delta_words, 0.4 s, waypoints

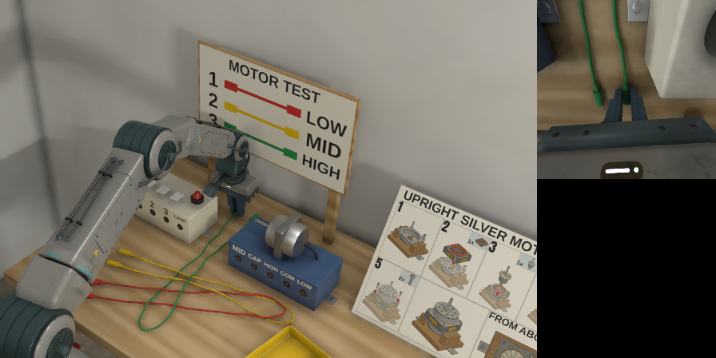R -21 1103 1343, 10 98 14, -86 1 51, 12. Base. Camera 1901, 3 60 80, 100 -5 0

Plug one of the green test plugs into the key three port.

R left 9 up 68 near 41 tipleft 1 close 12 B500500500
